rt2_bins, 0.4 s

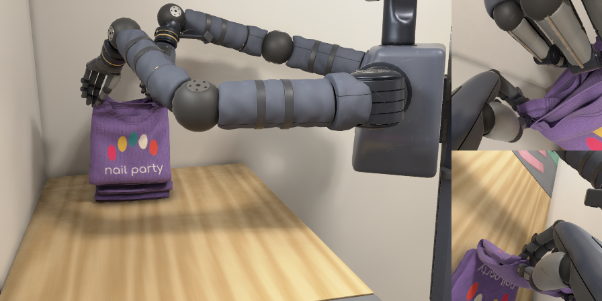R 610 85 1053, 24 7 -97, -45 89 -5, 0, tips 16 43 123, 21 59 125, 4 53 125, -13 51 122, -28 53 109. L 731 171 1045, 36 10 -93, -65 74 -17, 0, tips 9 -44 121, 19 -54 126, 3 -57 126, -13 -47 122, -28 -49 109. Base. Camera -47 1233 1226, 38 -90 -23, -92 -38 -2

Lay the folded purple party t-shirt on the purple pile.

0 140 110 120 123 123 125 255 128 128 128 128 128 128 128 128 128 128 128 128 128 128 128 139 111 120 132 127 131 255 128 128 128 128 128 128 128 128 128 128 128 128 128 128 128 128 128 128
